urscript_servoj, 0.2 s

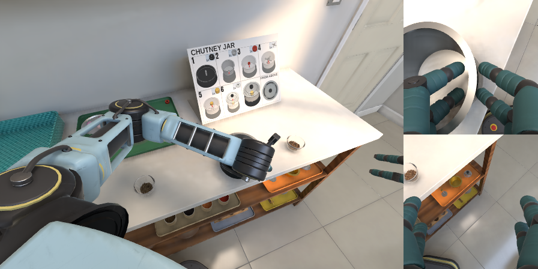R joints 43 60 -31 122 -125 82 -55, 539 -251 190, 63 11 -77, 17 -99 0, 112, tips 19 -66 131, 19 66 131, -19 66 131, -19 -66 131. L joints 66 34 -83 123 -145 95 -23, 463 72 71, 56 4 -83, -24 -95 -21, 15, tips 19 16 130, 19 -15 130, -19 -16 130, -19 15 130. Torso joints 686. Base. Head 32 48. Camera 120 41 545, 56 36 -74, 54 -84 0
servoj([0.7452, 1.0414, -0.5421, 2.1350, -2.1864, 1.4285, -0.9577]) # right
rq_move(0) # right
set_thumb([0.019, -0.066, 0.131]) # right
set_index([0.019, 0.066, 0.131]) # right
set_middle([-0.019, 0.066, 0.131]) # right
set_ring([-0.019, -0.066, 0.131]) # right
servoj([1.1553, 0.5892, -1.4572, 2.1425, -2.5274, 1.6516, -0.4065]) # left
rq_move(221) # left
set_thumb([0.019, 0.016, 0.130]) # left
set_index([0.019, -0.015, 0.130]) # left
set_middle([-0.019, -0.016, 0.130]) # left
set_ring([-0.019, 0.015, 0.130]) # left
set_torso([0.686])
set_base([0.000, 0.000, 0.0000])
set_head([0.5659, 0.8377])

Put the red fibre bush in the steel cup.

servoj([0.7450, 1.0421, -0.5416, 2.1359, -2.1861, 1.4285, -0.9574]) # right
servoj([1.1558, 0.5893, -1.4568, 2.1436, -2.5275, 1.6522, -0.4063]) # left
rq_move(191) # left
set_thumb([0.019, 0.022, 0.131]) # left
set_index([0.019, -0.022, 0.131]) # left
set_middle([-0.019, -0.022, 0.131]) # left
set_ring([-0.019, 0.023, 0.131]) # left
set_base([0.000, 0.000, -0.0004])
set_head([0.5634, 0.8362])
